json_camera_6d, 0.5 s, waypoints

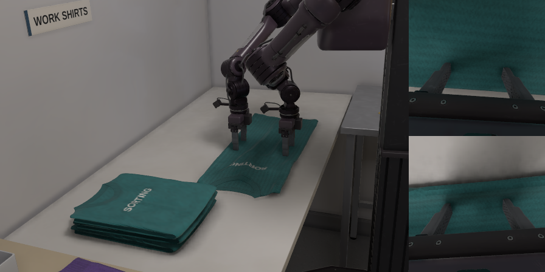R 133 23 1735, 6 93 37, 38 -36 85, 84. L 303 42 1666, 6 93 37, 38 -36 85, 84. Base. Camera 687, -6 -93 -37
{"right": {"position": [0.133, 0.023, 1.735], "rotation": [-0.923, -0.090, 0.375, 0.381, -0.364, 0.850], "gripper": 0.084}, "left": {"position": [0.303, 0.042, 1.666], "rotation": [-0.922, -0.090, 0.375, 0.382, -0.359, 0.852], "gripper": 0.084}, "base": [0.000, 0.000, 0.000]}

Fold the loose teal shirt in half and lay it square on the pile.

{"right": {"position": [0.133, 0.027, 1.736], "rotation": [-0.923, -0.090, 0.375, 0.381, -0.363, 0.850], "gripper": 0.084}, "left": {"position": [0.303, 0.047, 1.668], "rotation": [-0.922, -0.090, 0.376, 0.382, -0.359, 0.851], "gripper": 0.084}, "base": [0.000, 0.000, 0.000]}
